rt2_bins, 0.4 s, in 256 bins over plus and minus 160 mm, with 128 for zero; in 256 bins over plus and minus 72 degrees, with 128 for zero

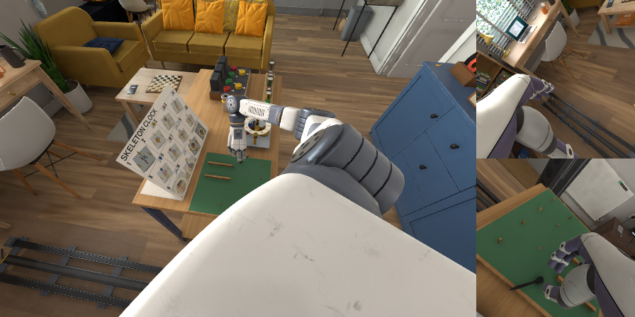R 391 -451 66, 0 0 -100, -63 77 0, 24, tips 15 27 124, 24 66 125, 7 66 126, -10 41 66, -21 39 59. L 539 151 493, 0 0 -100, -100 0 0, 96, tips 15 12 123, 21 -106 124, 4 -106 125, -13 -107 122, -28 -104 102. Base. Head -52 55. Camera 95 -56 737, 36 -45 -82, -78 -62 0

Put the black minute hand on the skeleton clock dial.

0 128 128 121 128 128 135 193 128 128 128 128 128 128 128 128 128 128 128 128 128 128 128 128 128 128 128 128 128 0 128 128 128 128 128 128 128 128 128 128 128 128 128 128 128 128 128 128 128 128
